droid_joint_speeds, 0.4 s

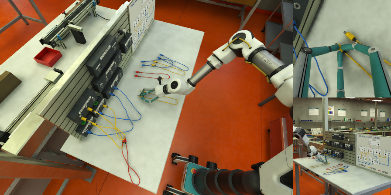R joints 75 63 -126 99 -8 -30 -71, 646 -344 13, 72 5 -69, -69 -5 -72, 8, tips 0 -14 200, 8 -1 196, -9 -1 196. Torso joints 475. Base. Camera 471 135 899, 14 -47 -87, -95 -32 2

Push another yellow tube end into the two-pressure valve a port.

[0.05, 0.02, -0.02, 0.05, 0.05, -0.02, -0.04, 0.94, 0.000, 0.003, -0.002, 0.000, 0.000, 0.000, 0.000, 0.000, 0.000, 0.000, 0.000, 0.000, 0.000]
